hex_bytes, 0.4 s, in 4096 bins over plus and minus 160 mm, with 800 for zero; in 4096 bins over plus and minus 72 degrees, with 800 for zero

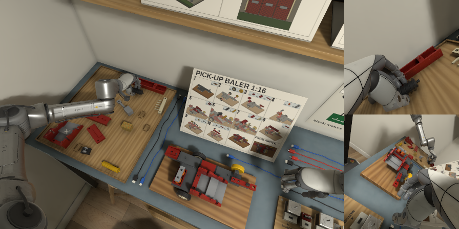R 384 703 155, -1 100 0, -91 -1 41, 40, tips 14 23 134, 25 79 135, 6 79 135, -11 79 131. L -210 823 688, 11 97 22, -41 25 -88, 24, tips 15 -30 134, 25 -71 135, 7 -70 135, -11 -43 71. Base. Camera 852, -2 84 54, 100 2 0

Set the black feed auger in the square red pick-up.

8008008008008008009DE8008008008008008008008008008008008008258147C67F980180EEED81876F7D17FE8567E87F98407EB8007FF7CF800800800
